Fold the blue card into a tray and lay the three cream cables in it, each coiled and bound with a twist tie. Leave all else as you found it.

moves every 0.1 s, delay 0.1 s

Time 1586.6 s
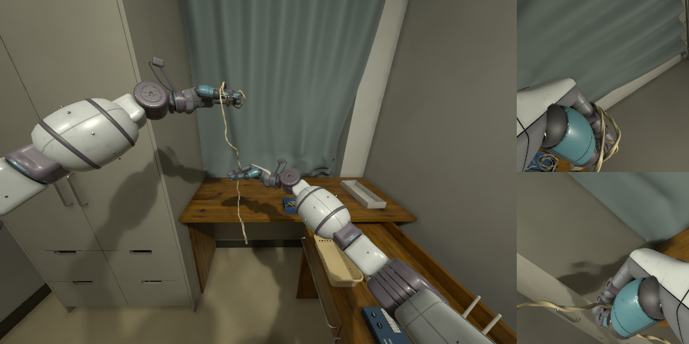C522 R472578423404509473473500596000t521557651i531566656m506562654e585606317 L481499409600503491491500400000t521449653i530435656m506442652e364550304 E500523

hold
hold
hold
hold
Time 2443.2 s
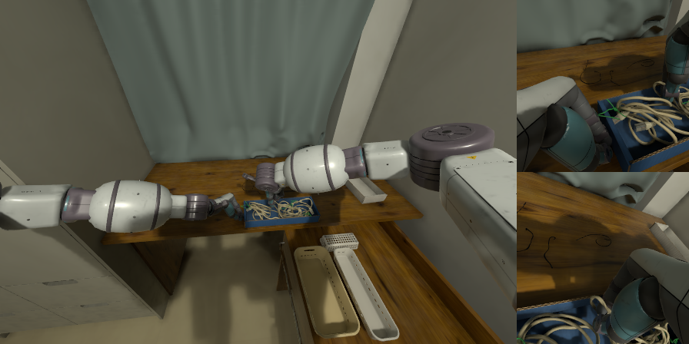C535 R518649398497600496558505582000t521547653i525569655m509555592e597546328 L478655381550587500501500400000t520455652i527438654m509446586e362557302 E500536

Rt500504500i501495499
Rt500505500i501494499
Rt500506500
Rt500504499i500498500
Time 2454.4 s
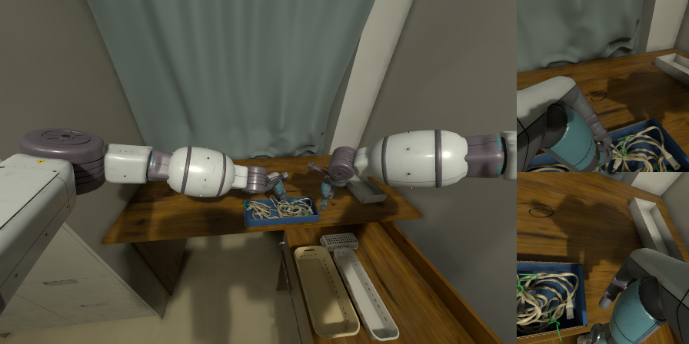C535 R571636384488597477547526584013t521534653i523582655m508554593e640529298 L528635393550587501501500400000t520455653i527439654m509446586e400548328 E500536

hold
R501500500
hold
hold
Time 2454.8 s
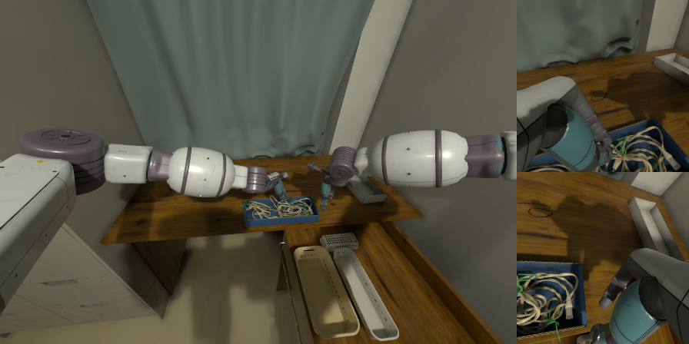C535 R571636384488597477547526584013t521534653i523582655m508554593e640529298 L528635393550587501501500400000t520455653i527439654m509446586e399548328 E500536

hold
R512497502500500505500 L507498495500499502500i500496501
R525494503499500510500 L514495490501498505500t500501499i500492501m500500502
R534492503499501513500 L520493486501498506500t500506500i499485503m500500505e522489509
R534493502499501513500 L521494486501498507500t500509500i498480502m500500507
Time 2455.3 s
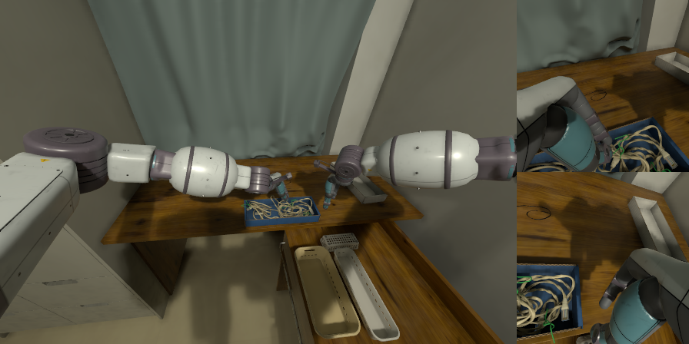C535 R576635384482596477545529584013t521534653i523581655m508554593e645530293 L530635391548588502502501400000t520455652i527438654m509446586e403548329 E500536

R532493503499500512500 L520495487501497507500t500507501i497482502
R530493504499500512500e517507476 L518495488501497506500t501503501i498490500
R530493504499500512500e515506477 L517494488501498506500t501500500i499500498
R530493503499500512500 L517494488501498506500t501498500i500504498
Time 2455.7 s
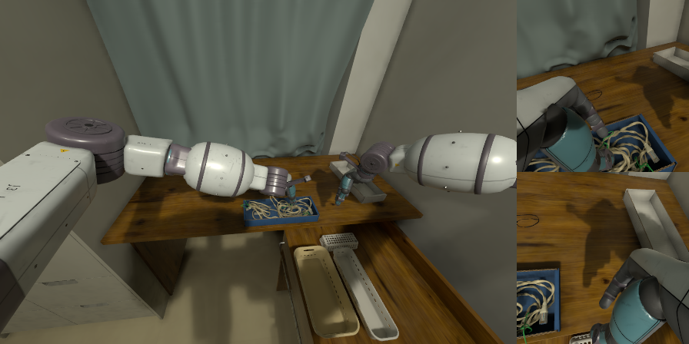C535 R588631385465590475540538583013t521534653i523581655m508554593e652534282 L537632386539592505506503400010t520463653i524419657m509446593e412544333 E500536

R531493502499500512500 L519494487501498506500
R530495502499501512500 L518496487502500506500
R519496502500501508500 L512496493506513505500t500499500i500501500e508489502
L504499499509527504500e489488497
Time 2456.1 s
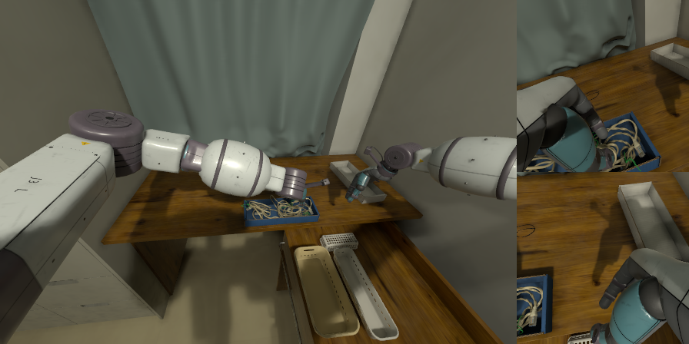C535 R600629387450583474533546583013t521534653i523581655m508554593e657538275 L545630381532595507508505400006t521461653i524423655m509446593e422541335 E500536

L497500502511534503500e477489494
L497498501511536502500t500499500i499501500
L498500500511536502500e483488495
L501499501511537503500
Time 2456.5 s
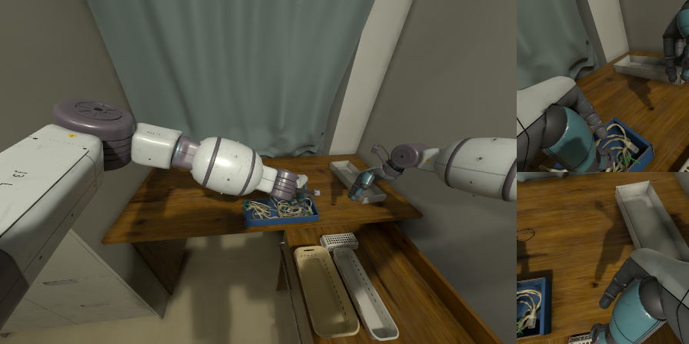C535 R602628387448581475532546583013t521534653i523581655m508554593e658539274 L546630381529595508465519408005t521461653i524424655m509446593e417536334 E500536

L502499501511537503500
L501498501511536502500
L499500501510536502500
L498500501510536502500
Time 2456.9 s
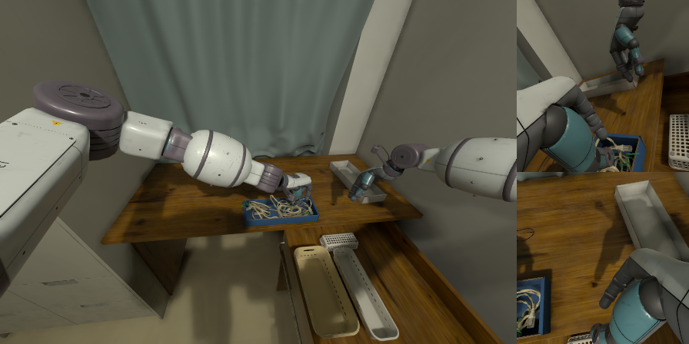C535 R602628387448581475532546583013t521534653i523581655m508554593e658539273 L546629381529595509428528437004t521460653i524424655m509446593e415528333 E500536

L500498501511536502500
R501500500 L500500500511536503500
L501500500510537503500e523498504
L501499500510537503500e517511505
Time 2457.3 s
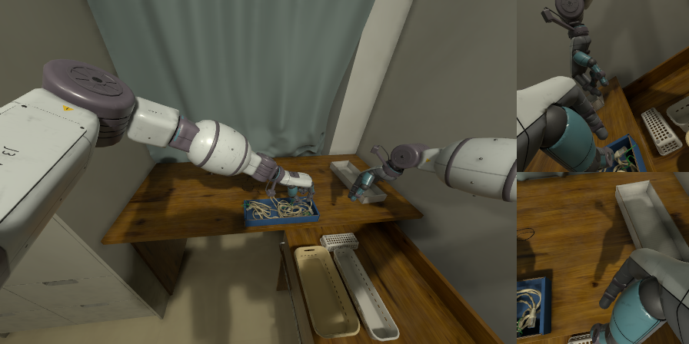C535 R602628386448581475532546583013t521534653i523581655m508554593e658539273 L547629381530595509405531492004t521460653i524424655m509446593e424521333 E500536

L499500500511536504500e513522506
L499500499511536504500e512528506
L499500500511536504500e514532506
L499502500510536504500e521527505
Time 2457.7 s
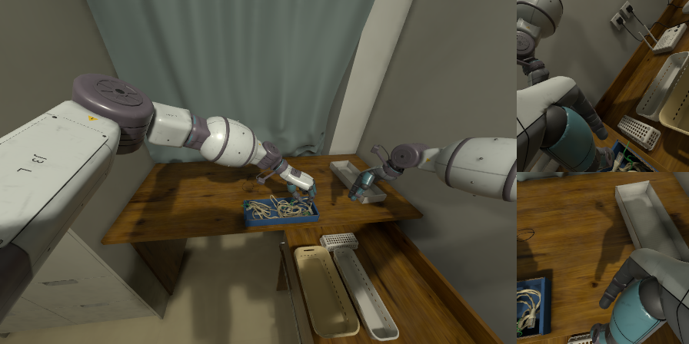C535 R602628387448581475532546583013t521534653i523581655m508554593e658539273 L547629380530595509414523545004t521460653i524424655m509446593e430529335 E500536

L500501500511536504500
L500500500511536504500
L500501498511536504500
L500500499511536504500
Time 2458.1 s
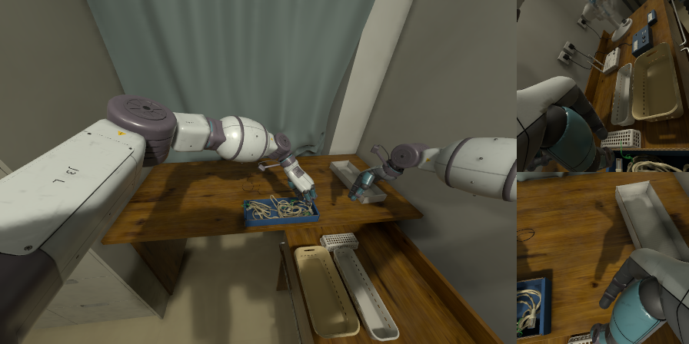C535 R602628387448581475532546583013t521534653i523581655m508554593e658539273 L547629380531595508447510585004t521460653i524424655m509446593e440536337 E500536

L499500499511536504500
L499500499511536505500
L499501499512536505500e527501498
R500500500 L499500499512536504500e518510500
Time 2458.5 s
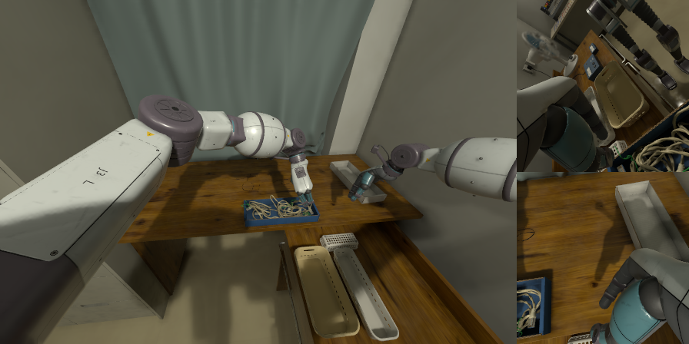C535 R602628387448581475532546583013t521534653i523581655m508554593e658539273 L547629380531595508496493600004t521460653i524424655m509446593e454536337 E500536

L498501499511536504500e511516500
L498500500511535504500e508516500
L499501500512535504500e504516500
L499501500512536504500e500517500
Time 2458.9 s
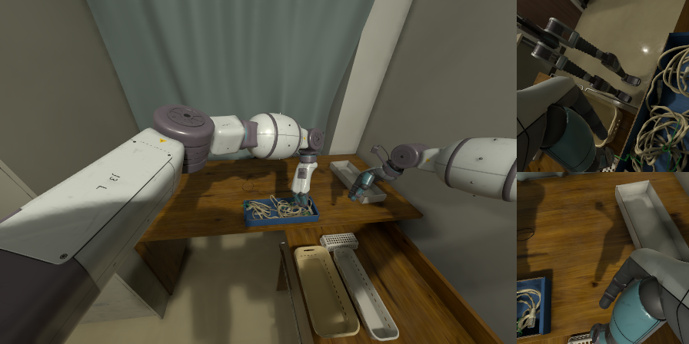C535 R602628387448581475532546583013t521534653i523581655m508554593e658539273 L547629380531595507540480589004t521460653i524424655m509446593e459541337 E500536

L499501500512536504500e497517500
L499500501512535504500
L499501500512535504500
L498501500512536504500
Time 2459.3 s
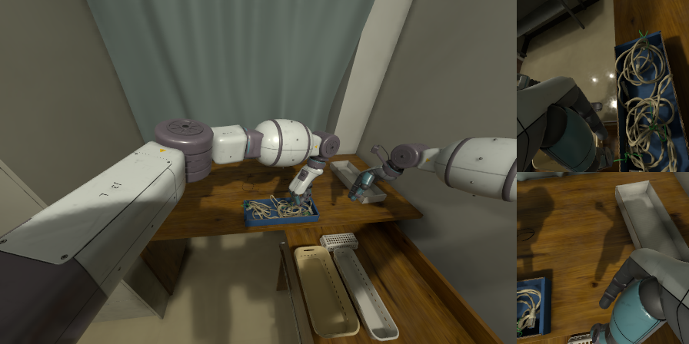C535 R602628387448581475532546583013t521534653i523581655m508554593e658539274 L547630380531595507579470554004t521460653i524424655m509446593e459546337 E500536

L499502500512536503500
L499501500512535503500
L499502500512535503500
L499502501512535503500
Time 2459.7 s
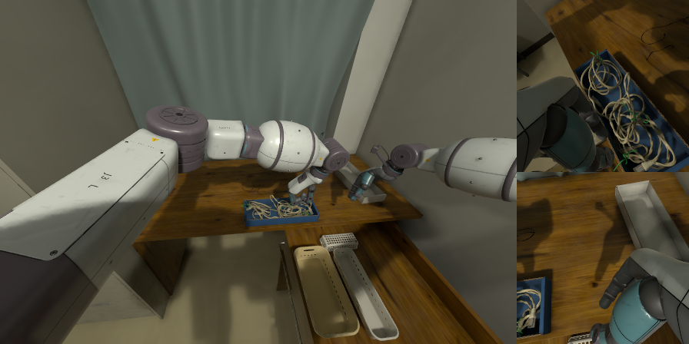C535 R602628387448581475532546583013t521534653i523581655m508554593e658539274 L546631380530595507595470495004t521460653i524424655m509446593e456539337 E500536

L500503501512535503500
L500504501511535503500
L501505501511535503500
L501506501511535502500
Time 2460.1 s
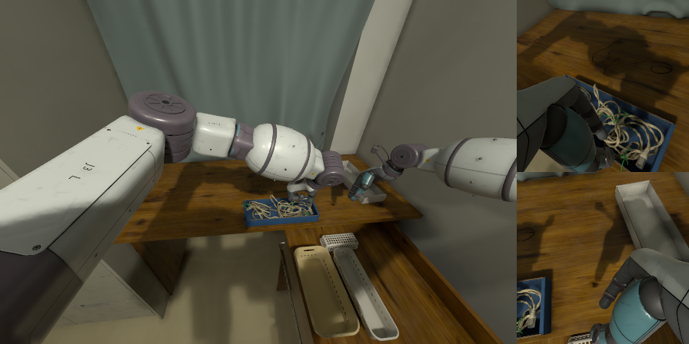C535 R602628387448581475532546583013t521534653i523581655m508554593e658539274 L546632380530595508584478450004t521460653i524424655m509446593e450533337 E500536

L501506502511534502500
L501506501511532502500e475502500
L501507501509527501500e474514500
L501510501506521500500e479515500
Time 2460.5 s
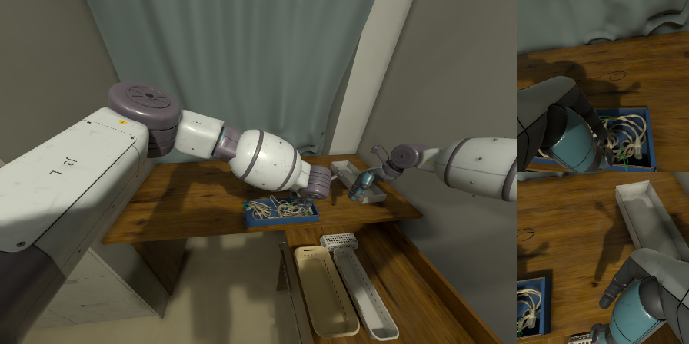C535 R602628387448581475532546583013t521534653i523581655m508554593e658539274 L547634381529595508544494410004t521460653i524424655m509446593e442530337 E500536

L503510503504513500500e490510500
L504513502503507500500e498510501
L505513502e502510501
L504511502
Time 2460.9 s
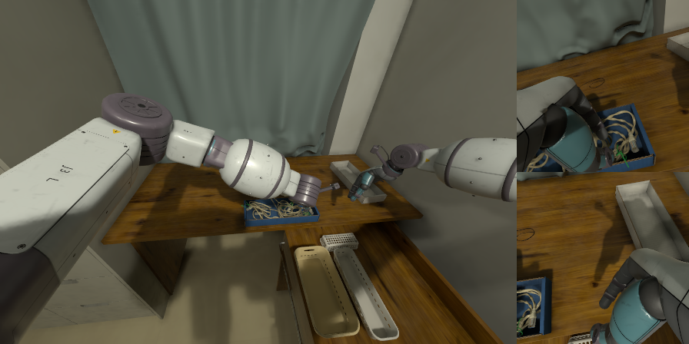C535 R602628387448581474532546583013t521534653i523581655m508554593e658539274 L549639381529595508523501403004t521460653i524424655m509446593e437535337 E500536

L502508501
hold
hold
hold
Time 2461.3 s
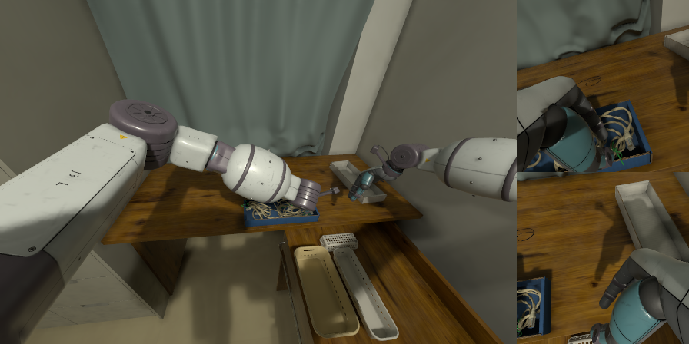C535 R602628387448581475532546583013t521534653i523581655m508554593e658539274 L549642381530595508522501403004t521460653i524424655m509446593e438538337 E500536

L500502502493500499500
L500503505487500499500
L500503506484500499500
L500504505484500498500
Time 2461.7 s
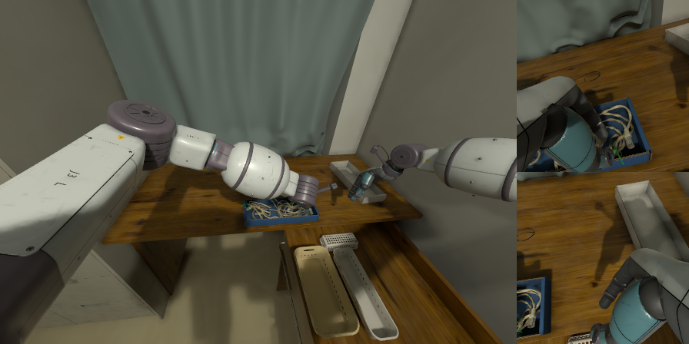C535 R602628387448581475532546583013t521534653i523581655m508554593e658539274 L549643382530595500522493403004t521460653i524424655m509446593e437538337 E500536

L500504505486500498500
L501504504489500499500
L502503503492501499500
L502505501494501499500
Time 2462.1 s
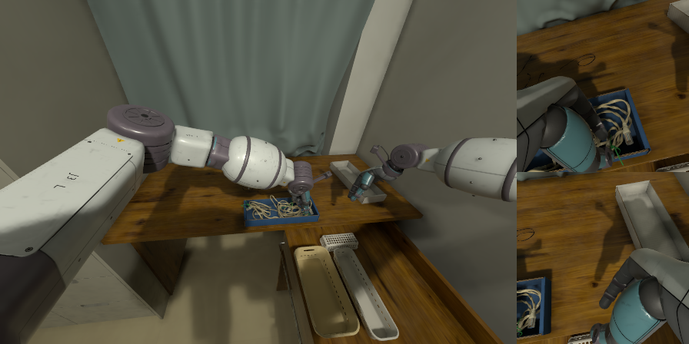C535 R602628387448581475532546583013t521534653i523581655m508554593e658539274 L550644383532593481522473406004t521460653i524424655m509446593e437540337 E500536

L502506500
L503506499499499500500
L503506499
L503506499500500500500
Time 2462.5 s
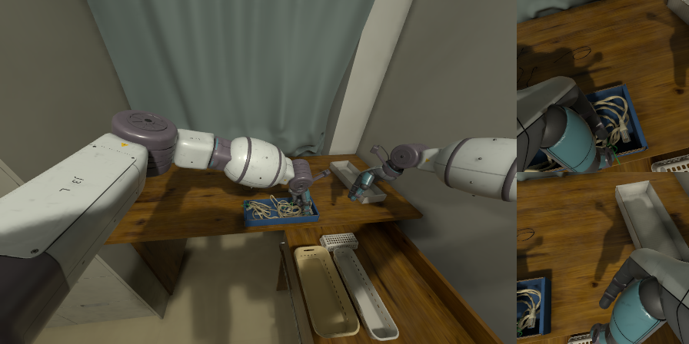C535 R602628387448581475532546583013t521534653i523581655m508554593e658539274 L551647383533591475522467408004t521460653i524424655m509446593e438543337 E500536

L503506499
L503505500
L502503500
hold
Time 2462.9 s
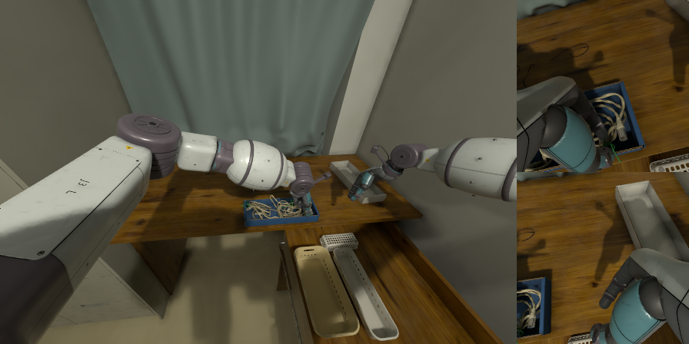C535 R602628387448581475532546583013t521534653i523581655m508554593e658539274 L552649383533591475522467408004t521460653i524424655m509446593e439545338 E500536

hold
Li500502500
Lt500496500i501506500
hold
Li501506500
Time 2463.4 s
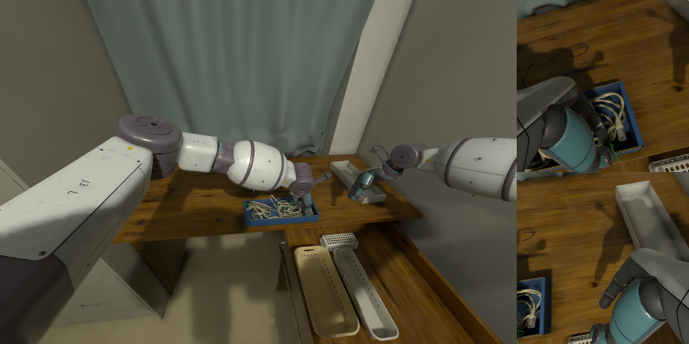C535 R602628387448581475532546583013t521534653i523581655m508554593e658539274 L552649383533591475522467408003t521459653i524426655m509446593e439545338 E500536

Lt500497500i501506500
Lt500497501i501506500
Lt500497500i501506499
Lt500496500i501506498
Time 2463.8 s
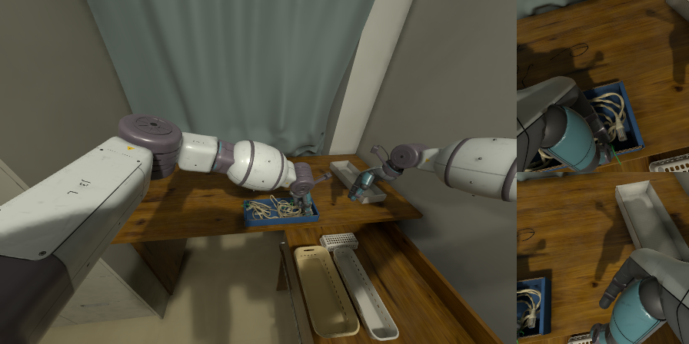C535 R602628387448581475532546583013t521534653i523581655m508554593e658539274 L552649383533591475522467408000t521455653i525432656m509446593e439545338 E500536

Lt500494500
hold
Lt500493499
Lt500491499
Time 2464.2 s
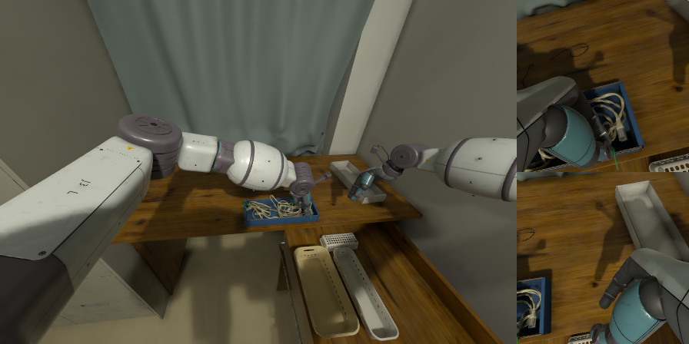C535 R602628387448581475532546583013t521534653i523581655m508554593e658539274 L552649383533591475522467408000t521454654i526439654m509446593e439545338 E500536

Lt501486496i501508497m500500498
Lt502478492i503517493m500501496
Lt503471488i504524489
Lm500500496
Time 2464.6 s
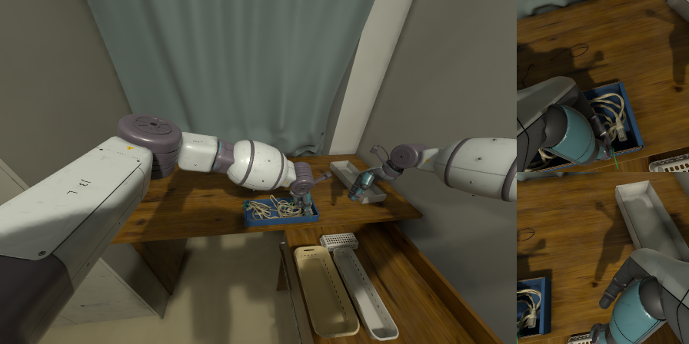C535 R602628387448581475532546583013t521534653i523581655m508554593e658539274 L552649383533591475522467408000t521453655i526439654m509446592e439545338 E500536

Lm500500496
Lm500500496
Lm500500496
Lm500500496
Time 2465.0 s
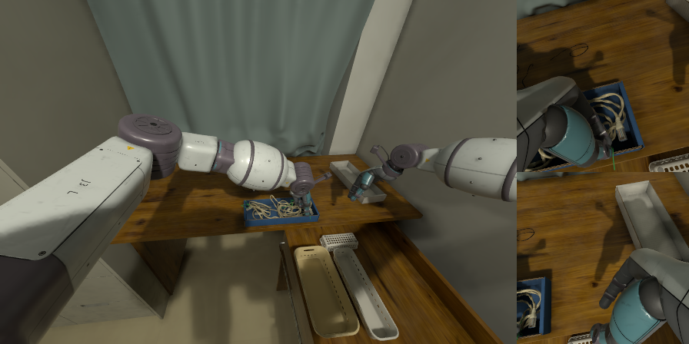C535 R602628387448581475532546583013t521534653i523581655m508554593e658539274 L552649383533591475522467408000t520452654i526439654m509446587e439545338 E500536

Lm500500496
Lm500500496
Lm500499497
hold
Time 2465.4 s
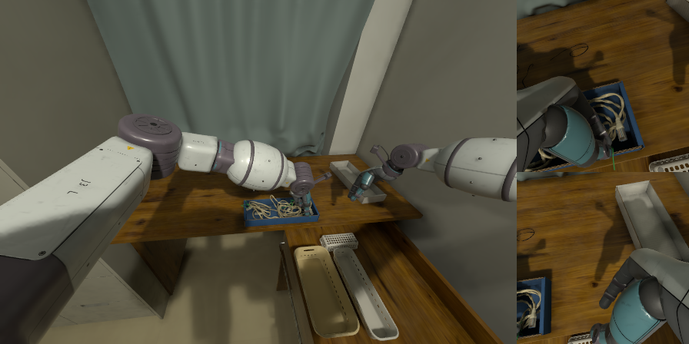C535 R602628387448581475532546583013t521534653i523581655m508554593e658539274 L552649383533591475522467408000t520452654i526439654m509446581e439545338 E500536

Lm500498499
hold
Lm500499499
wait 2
L499499500505500501500e502492500
L499497501509500501500
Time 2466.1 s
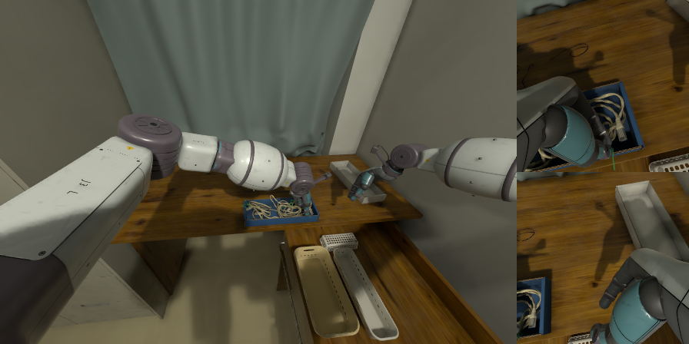C535 R602628387448581475532546583013t521534653i523581655m508554593e658539274 L552649383533591476522468408000t520452654i526439654m509444578e439545338 E500536

L499495501512500501500
L499495501512500501500t504478493i503517493
L499495500512500501500t503485496i501511496
L499496500512500501500t503483495i502513495
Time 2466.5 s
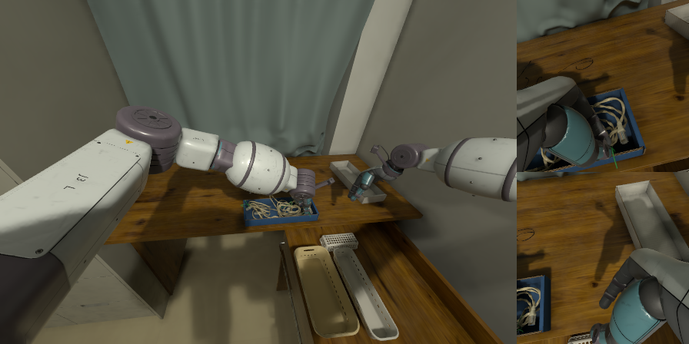C535 R602628387448581475532546583013t521534653i523581655m508554593e658539274 L552647384532594489522482404000t519452654i526439654m509444578e440541338 E500536

L499496501512500501500t504480493i503516493
L499496501511500501500t504478492i504518492
L500497501507500501500t504475491i504520491
L500499500503500500500t504474490i504523490
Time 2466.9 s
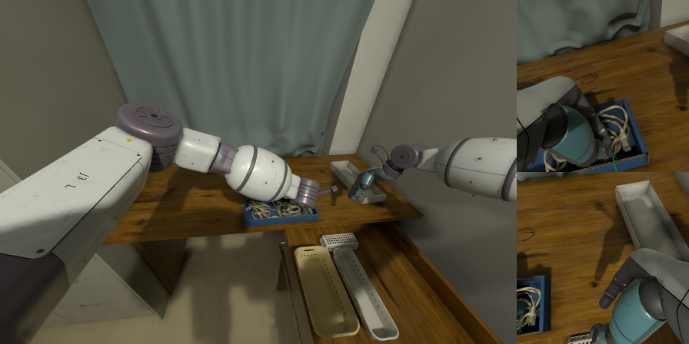C535 R602628387448581475532546583013t521534653i523581655m508554593e658539274 L551646385530595505522498402000t519451654i525438654m509444578e440540338 E500536

Lt505473489i505525489
Lt503491497i501504498m500500501
Lt502499499i499496501m500501506
Lt502499499i500495501m500501509
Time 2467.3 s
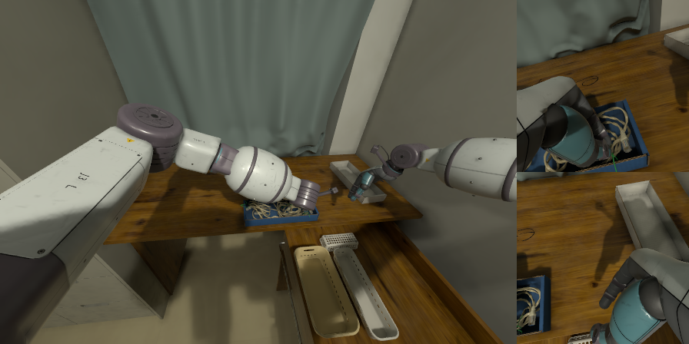C535 R602628387448581475532546583013t521534653i523581655m508554593e658539274 L551645385530595508522501402000t519451654i525437655m509444579e440540338 E500536

Lt502496499i501500500
Lt502495498i501503499m500500503
L500501500499496500500
L500501500495485499500m500500499
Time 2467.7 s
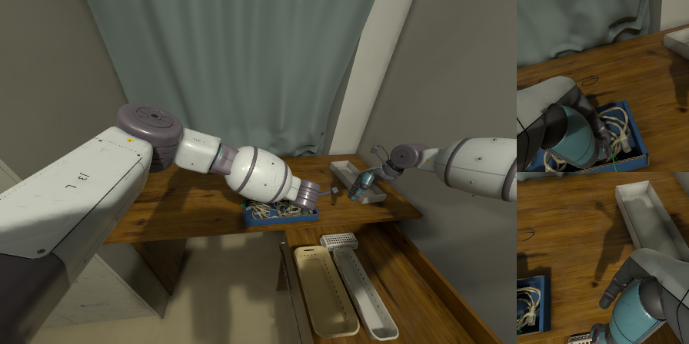C535 R602628387448581475532546583013t521534653i523581655m508554593e658539274 L551645385530595508522501403000t520450653i526434655m509445587e440540338 E500536

L500500499492474498500
L500500499490469498500m500500499e523508501
L501501499490469498500
L501500499490469498500i500502499
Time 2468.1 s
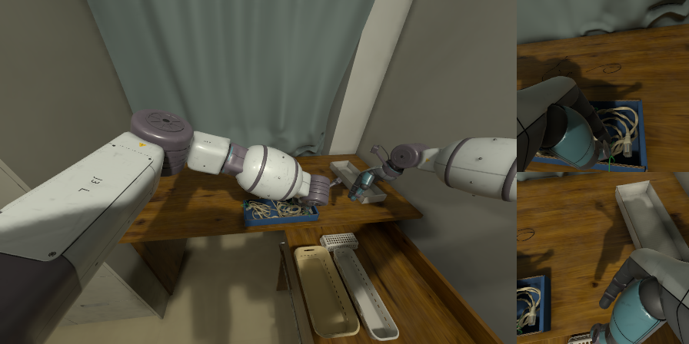C535 R602628387448581475532546583013t521534653i523581655m508554593e658539274 L551645384531595508550491414000t520450653i526435655m509445586e446543338 E500536

L501500499490469498500t501497499
L501500499490468498500
L501501499489468498500
L501499499490469498500e518519498
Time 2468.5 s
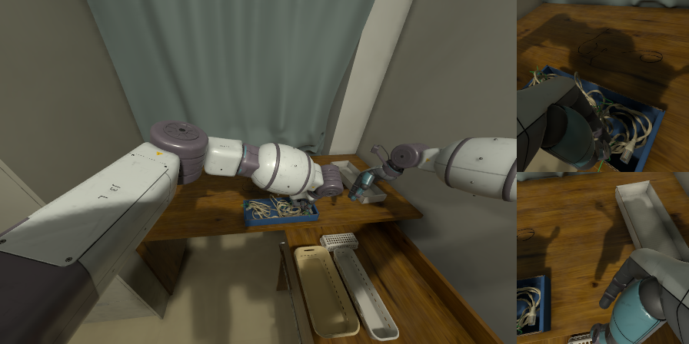C535 R602628387448581475532546583013t521534653i523581655m508554593e658539274 L551645384531595508582478447000t520450653i526434655m509445586e454548338 E500536

L501500499490469498500i501502500e514534496
L501500500490469498500e512543494
L500501500489469498500
L500501500490469498500
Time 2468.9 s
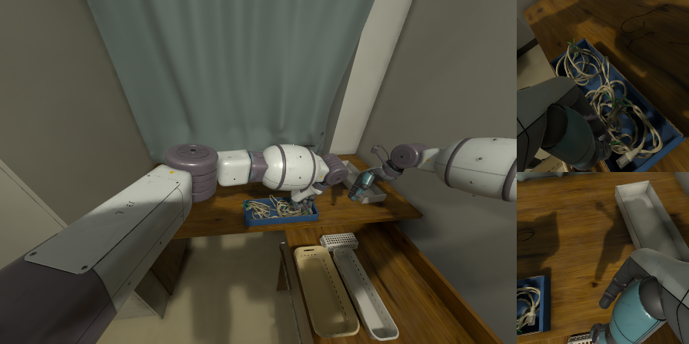C535 R602628387448581475532546583013t521534653i523581655m508554593e658539274 L551645384530595508595470492000t520450653i526434655m509445586e460561336 E500536

L501500500490469498500i500502499
L501500499490470498500e513508497
L501500500490470497500
L501499501490469497500
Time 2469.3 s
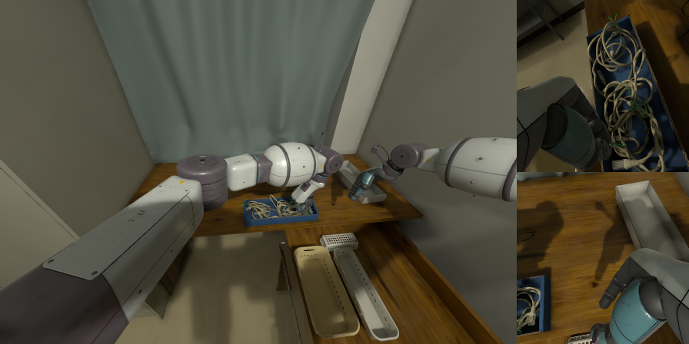C535 R602628387448581475532546583013t521534653i523581655m508554593e658539274 L552645384530595508585470544000t520450653i526434655m509445586e466567334 E500536

L500500501490469497500
L500501500490470498500e503503498
L500500501490470498500
L501498501490469497500
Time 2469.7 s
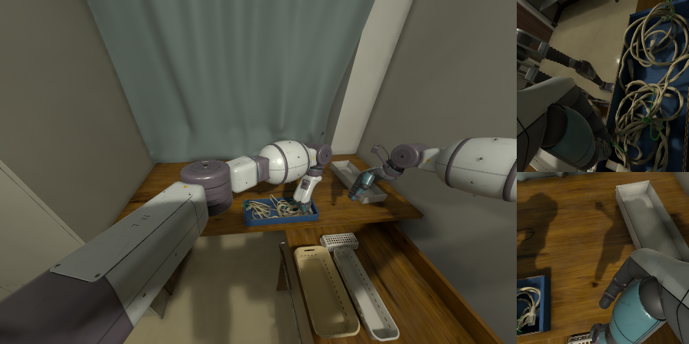C535 R602628386448581475532546583013t521534653i523581655m508554593e658539273 L552645384529595508555476580000t520450653i526434655m509445586e468570333 E500536

L500500501491473497500
L499501501495484498500
hold
hold
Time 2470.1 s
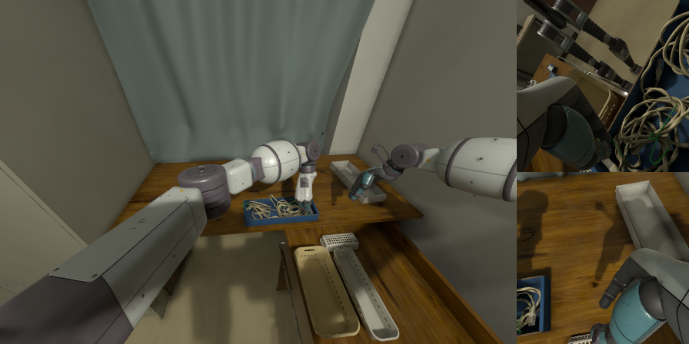C535 R602628386448581475532546583013t521534653i523581655m508554593e658539273 L552645384530595508527484595000t520450653i526434655m509445586e466573333 E500536

hold
hold
L497492499501504500500
L495484498502508501500t501499499i501500500m500500501
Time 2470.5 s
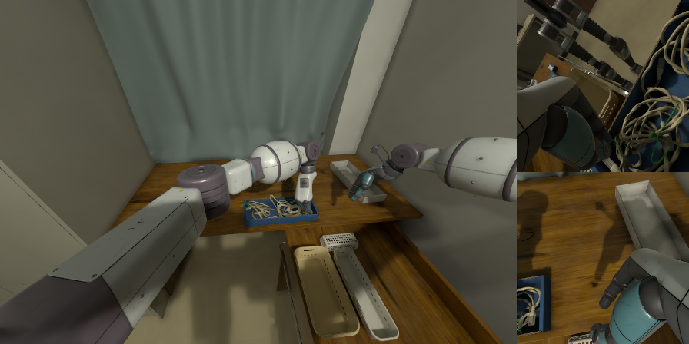C535 R602628387448581475532546583013t521534653i523581655m508554593e658539273 L552645384530595508527484595000t520450653i526434655m509445586e466573333 E500536

L494479499504510501500t501505500i500494501m500500504e492482505
L494482498504512501500t500511500i498489500m500500506e493477505
L494485498505516501500t501510501i498489500m500500506e496474506
L496488498506520502500i498493500
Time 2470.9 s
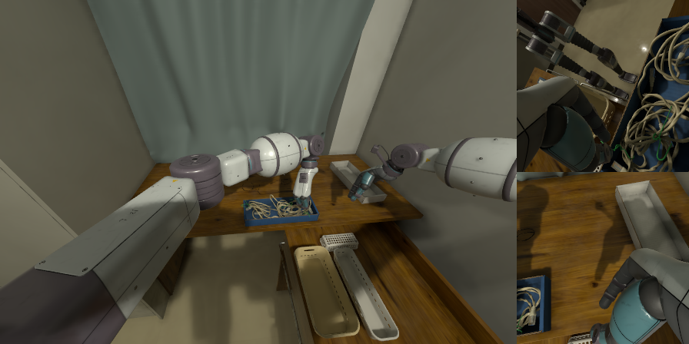C535 R602628387448581475532546583013t521534653i523581655m508554593e658539274 L550637383530595508542479588000t520457652i526427655m509446590e463567335 E500536

L497492499507525503500
L498495499509529503500i499500500
L499497499510531503500t500499500e497490502
L498497500511532503500t500499500i500501500
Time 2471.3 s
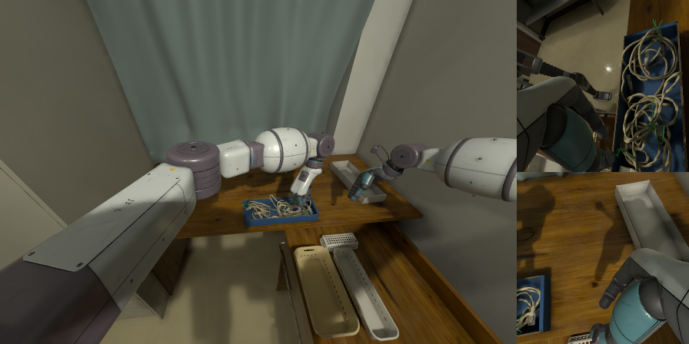C535 R602628387448581475532546583013t521534653i523581655m508554593e658539274 L548634383530595508572472563006t521461653i524423655m509446593e462559336 E500536

L498498500511533503500
L499498500511533503500i500502499
L499499500510533503500t500499500
L499500500510533503500
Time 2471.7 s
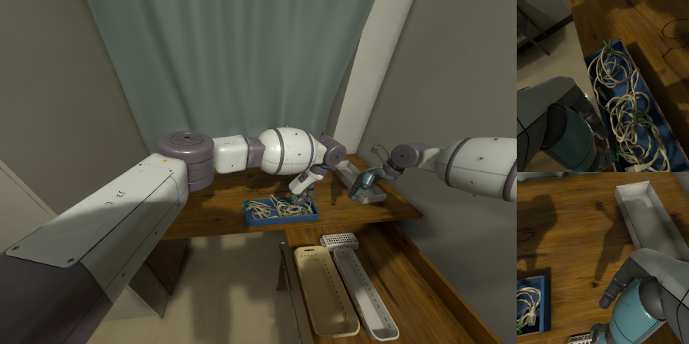C535 R602628387448581475532546583013t521534653i523581655m508554593e658539273 L548633383530595508593469517005t521460653i524425655m509446593e459553337 E500536

L499499501511533503500
L499500500511533503500
L499500500511533503500
L499500500511532502500
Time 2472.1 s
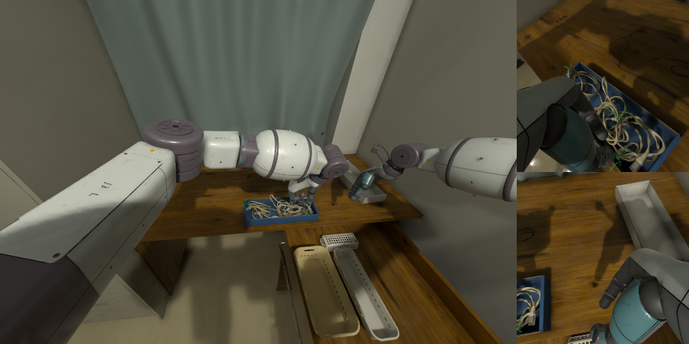C535 R602628387448581475532546583013t521534653i523581655m508554593e658539273 L547633383530595507591474467003t521459653i524425654m509445593e453547338 E500536

L500501500511533502500
L499501501510533502500
L500501501510533502500
L500501501510532502500
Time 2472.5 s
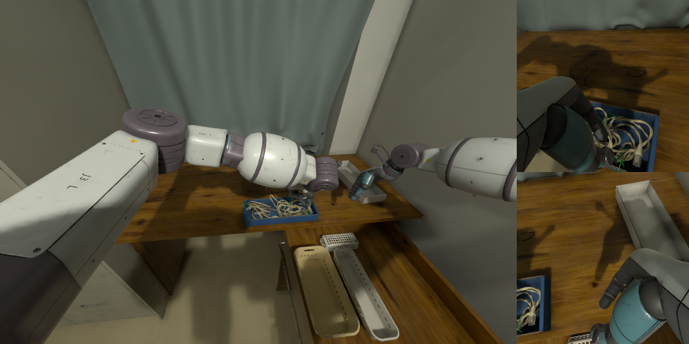C535 R602628387448581475532546583013t521534653i523581655m508554593e658539273 L547633383529595507565486425003t521459653i524425654m509445593e444541338 E500536

L501502501508531503500
L502502503506531503500
L503503503503530504500
L504503503501528505500e490490498
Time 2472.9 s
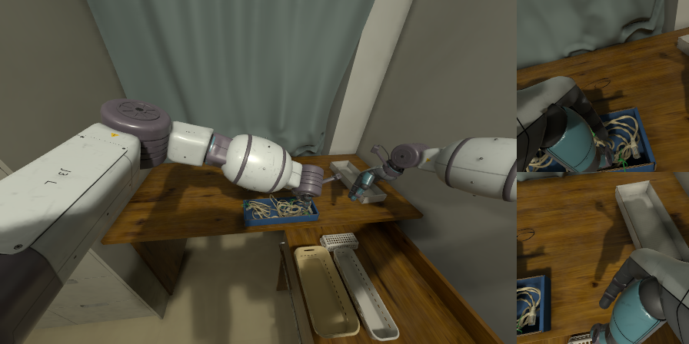C535 R602628387448581475532546583013t521534653i523581655m508554593e658539273 L548634384527596504525497403003t521459653i524425654m509445593e436537337 E500536

L506503503499526506500e497487498
L507504504497525507500
L508505504495525508500
L508505504495525508500e508499501
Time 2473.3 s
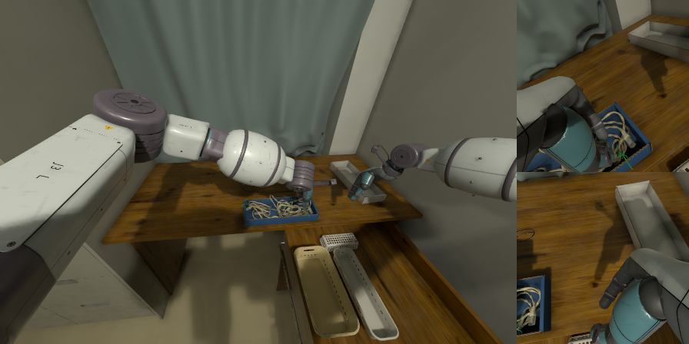C535 R602628387448581475532546583013t521534653i523581655m508554593e658539274 L550636384516598493487496401003t521459653i524425654m509445593e435533337 E500536

L508504503495524508500e510502501
L507505502496524509500e513503501
L507503502496522508500
L507506501496520507500
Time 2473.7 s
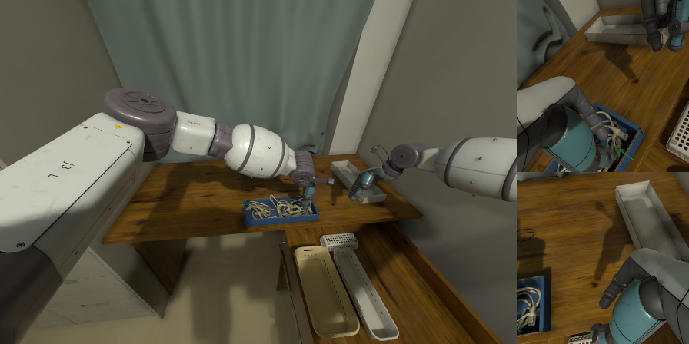C535 R602628387448581475532546583013t521534653i523581655m508554593e658539274 L552638385499599484454486412003t521459653i524425654m509445593e440532337 E500536

L506506501497518506500
L505506501498516506500
L503506500498513505500
L502507500498510504500
